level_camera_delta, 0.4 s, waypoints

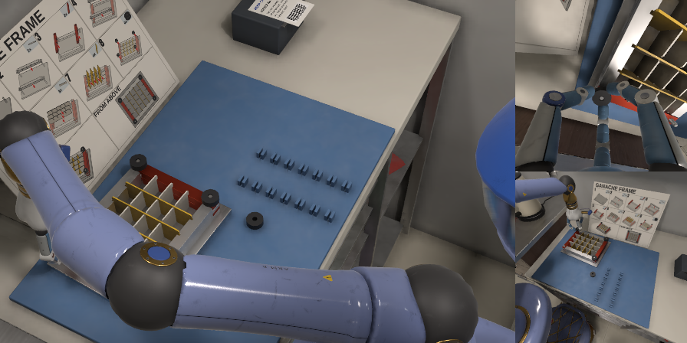R -329 1039 704, -1 100 1, 79 1 -61, 25, tips 0 -19 146, 20 6 146, -17 14 146. Base. Camera 1912, -1 78 63, 100 2 0

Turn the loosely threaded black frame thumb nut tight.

R500493499500501500510t500494500i503506500m495501500 B500500500
